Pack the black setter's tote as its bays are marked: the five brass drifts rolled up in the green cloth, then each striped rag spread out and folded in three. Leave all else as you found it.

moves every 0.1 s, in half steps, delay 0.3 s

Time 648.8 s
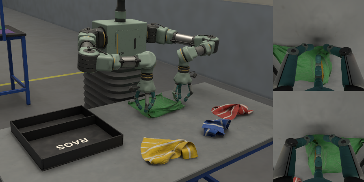C520 R514656613500600500489500599031t500476646i520512646m479512647e449593590 L565656651500600500591500460031t500524647i520488646m480488646e607593706

R474476514500476500500t500499500m499501500 L496476528500524500500t500501500m499500500
R475474512500476500500 L496476528500522500500
R475476512500478500500 L497476527500522500500
R478478512500480500500 L497478527500520500500
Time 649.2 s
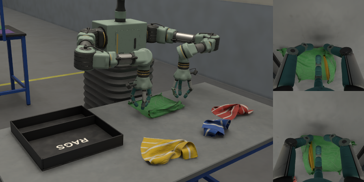C520 R510653614500600500480500598033t500475647i521512647m479512647e445591589 L564653656500600500587500451033t500524647i521488647m479488646e609591710

R482482510500484500500 L497480522500516500500
R486486507500488500500 L497486515500512500500
R492490505500492500500 L498490511
hold
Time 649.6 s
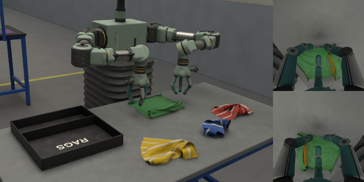C520 R506649616500600500467500594034t500475647i522512647m478513647e442587589 L564649660500600500580500440034t500525647i521488647m478488646e610587713

L498496503
hold
hold
hold
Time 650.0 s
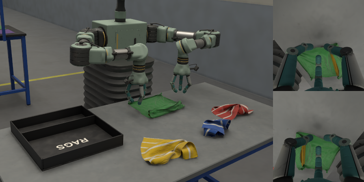C520 R505648617500600500464500593034t500475647i522512647m478513647e441586589 L564648662500600500578500438034t500525647i521488647m478488646e610586714

R496496502 L498496496502498501500t500501500i501499500m499499500
R493496503502500501500 L495496490504494501500t500503500i503498500m497498500
R486496503503498502500 L491494477508486503500
R481496504 L487490465509476504500t500504500i504498500m496498500
R476496504505496503500 L484488454513468506500t500504500i504498500m496498500
R473496504505496503500 L483486446516464505500t500504500i504498500
R472496506507494504500 L482486440517462506500t500505500i504497500m496498500
